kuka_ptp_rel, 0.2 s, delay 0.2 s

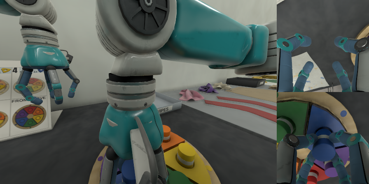R joints 79 21 -73 117 80 -94 59, 282 -5 73, -1 0 -100, 62 78 0, 29, tips 0 -21 123, 23 0 122, 0 22 123, -21 0 123. L joints 91 61 -78 112 -80 85 24, 427 204 161, -1 0 -100, 71 -70 0, 53, tips 0 33 123, 33 0 123, 0 -33 123, -33 0 123. Torso joints 402. Base. Camera 171 -6 242, 96 -6 -27, -7 -100 0

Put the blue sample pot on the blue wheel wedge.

R: PTP_REL {A1 -0.41, A2 -0.03, A3 -0.50, A4 -0.09, A5 -0.61, A6 0.31, A7 -0.11}
R: GRIP(14.0)
R: SET_middle({middle_x 1.0, middle_y 0.0, middle_z -0.3})
R: SET_ring({ring_x -0.1, ring_y 0.0, ring_z 0.9})
L: GRIP(52.7)
